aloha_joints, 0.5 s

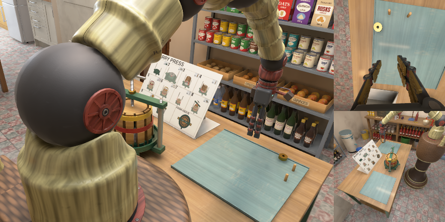R joints 4 56 23 52 0 49 -96, 787 -47 128, 0 0 -100, -100 -5 0, 49. Torso joints 396. Base. Camera -144 -268 678, 72 50 -48, 59 -81 4
[0.064, 0.984, 0.395, 0.912, 0.004, 0.848, -1.682, 0.37, 0.396, 0.000, 0.000, 0.000]

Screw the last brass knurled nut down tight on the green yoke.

[0.190, 1.301, 0.233, 0.617, 0.004, 0.984, -2.165, 0.37, 0.396, 0.000, 0.000, 0.000]
